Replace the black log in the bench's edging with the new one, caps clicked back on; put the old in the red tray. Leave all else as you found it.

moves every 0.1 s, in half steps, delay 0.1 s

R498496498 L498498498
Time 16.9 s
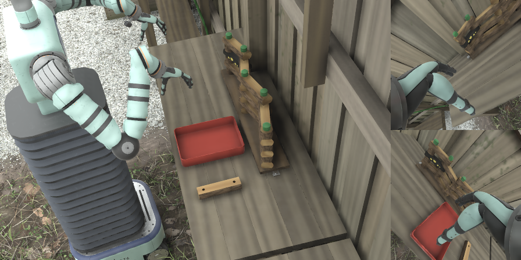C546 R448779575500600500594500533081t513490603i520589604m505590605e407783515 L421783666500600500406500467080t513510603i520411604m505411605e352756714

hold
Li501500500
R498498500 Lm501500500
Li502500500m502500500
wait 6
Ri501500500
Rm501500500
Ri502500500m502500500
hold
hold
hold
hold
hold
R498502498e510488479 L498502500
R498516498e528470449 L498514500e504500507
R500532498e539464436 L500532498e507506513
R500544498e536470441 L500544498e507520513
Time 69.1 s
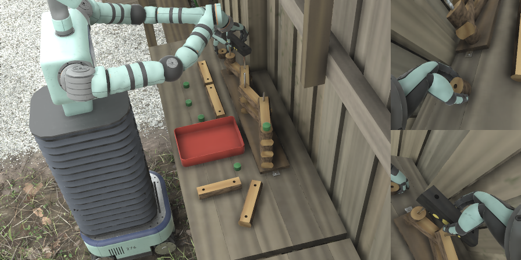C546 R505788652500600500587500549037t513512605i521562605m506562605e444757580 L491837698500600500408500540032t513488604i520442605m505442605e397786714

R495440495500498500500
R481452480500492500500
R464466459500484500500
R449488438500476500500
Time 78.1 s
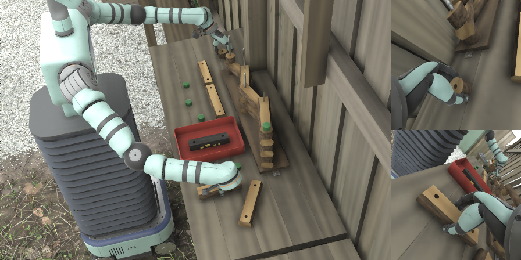C546 R479837508500600500477500597039t513512604i520564605m505564605e418782503 L491837697500600500408500540032t513488604i520443605m505443605e398786714

Rt501517497i499491499m500491498
hold
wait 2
R498478500
R498456500
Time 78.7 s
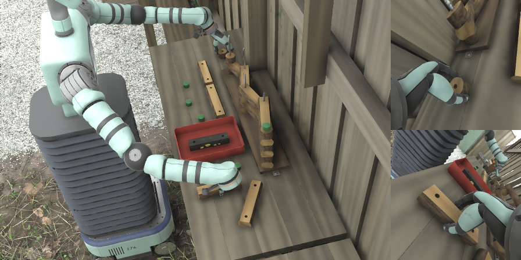C546 R479836508500600500478500597038t513513604i520564605m506564605e418782502 L491837697500600500408500540032t513488604i520443605m505443605e398786714

R497434503
R496418509
R498416529500506500500
R498424554500514500500
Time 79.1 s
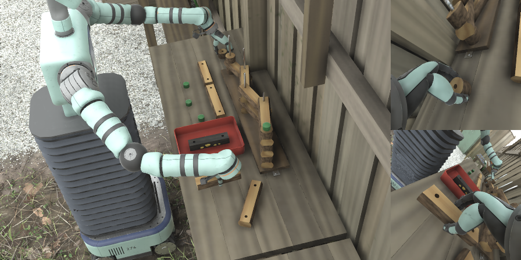C546 R479820511500600499479501598038t513513604i520564605m506564605e415776497 L491837697500600500408500540032t513488604i520443605m505443605e397786714

R499438580502520500500
R499450598502524500500
R499458605502526502500e499512504
R499460607502528500500
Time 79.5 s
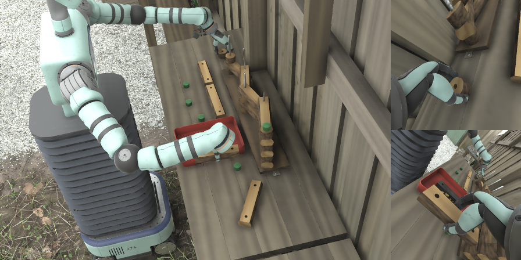C546 R480809530500600499496501600038t513513604i520564605m506564605e413775495 L491837697500600500408500540032t513488604i520443605m505443605e398786714

R501458606502528500500
R501458606502526500500
R501458606502526500500
R501458606504528499500
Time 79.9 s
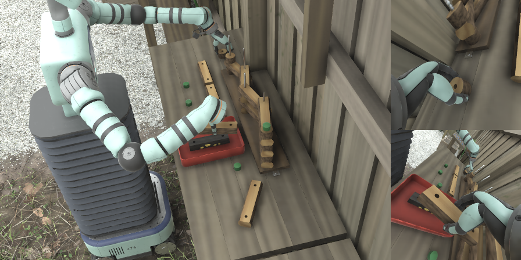C546 R480801553500600499516501599038t513513604i520564605m506564605e417775498 L491837697500600500408500540032t513488604i520443605m505443605e398786714

R501458606504528499500e539502536
R499460607502526498500
R501458606502526498500
R502458608502526500500
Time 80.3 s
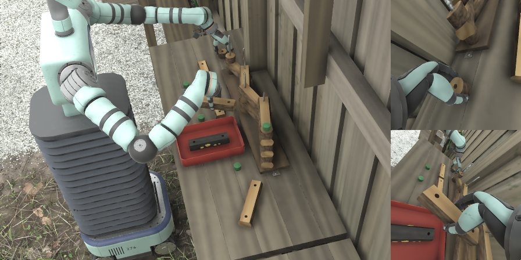C546 R481793576500600499536501593038t513513604i520564605m506564605e426773506 L491837697500600500408500540032t513488604i520443605m505443605e398786714

R504460608502528500500
R507462607502528498500e556486576
R516464607502528498500e554486586 Lt502477495
R522466608502528498500e551480593
